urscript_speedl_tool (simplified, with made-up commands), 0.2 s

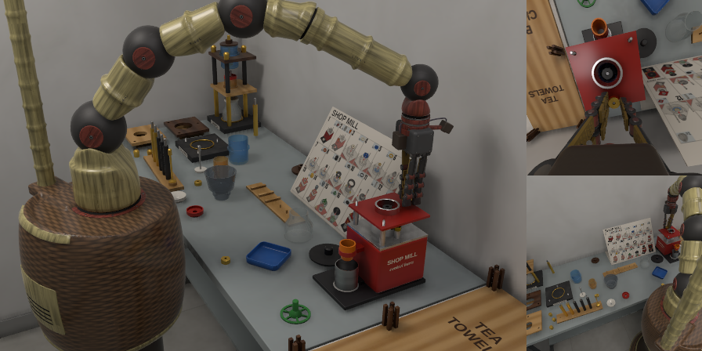R 335 688 1326, -1 100 0, -29 0 96, 23. Camera 907, -1 43 90, 100 2 0

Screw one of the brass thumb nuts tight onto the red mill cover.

speedl(in_tool([-0.001, 0.000, 0.002, 0.01, 0.03, -1.51]), a=5)
rq_move(181)
